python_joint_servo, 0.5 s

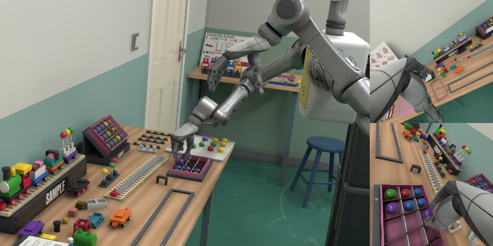R joints 37 51 -75 111 23 -44 47, 554 -143 42, 0 0 -100, 78 63 0, 10, tips 15 32 134, 17 68 135, 7 48 69, -11 45 62. L joints -28 77 70 133 96 -96 26, 349 541 506, 0 0 -100, -100 0 0, 104, tips 9 10 133, 25 -112 135, 6 -113 135, -11 -113 131. Torso joints 834. Base. Camera 324 1904 802, 11 -95 -28, -99 -13 8
right.servo_j([0.650, 0.896, -1.301, 1.941, 0.400, -0.763, 0.813])
right.gripper.move(0.010)
right.move_thumb(0.015, 0.032, 0.134)
right.move_index(0.017, 0.068, 0.135)
right.move_middle(0.007, 0.048, 0.069)
right.move_ring(-0.011, 0.045, 0.062)
left.servo_j([-0.480, 1.337, 1.230, 2.320, 1.668, -1.673, 0.456])
left.gripper.move(0.104)
left.move_thumb(0.009, 0.010, 0.133)
left.move_index(0.025, -0.112, 0.135)
left.move_middle(0.006, -0.113, 0.135)
left.move_ring(-0.011, -0.113, 0.131)
torso.move(0.834)
base.move(0.000, 0.000, 0.000)

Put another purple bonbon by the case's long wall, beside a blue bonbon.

right.gripper.move(0.014)
right.move_thumb(0.015, 0.030, 0.134)
right.move_index(0.017, 0.071, 0.135)
right.move_middle(0.007, 0.048, 0.070)
